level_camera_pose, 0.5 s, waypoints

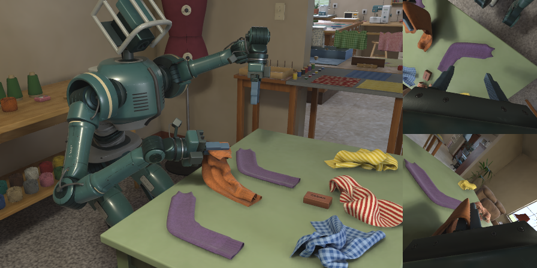R 60 439 1045, 95 11 29, 23 -87 -43, 4. L 174 353 1253, -5 98 -20, 22 21 95, 70. Base. Camera 1362, -1 35 94, 100 2 0
R515610511595511529523413457004 L544588563495598480522521595070 B500500500

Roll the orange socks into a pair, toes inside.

R516609510595510530530436429000
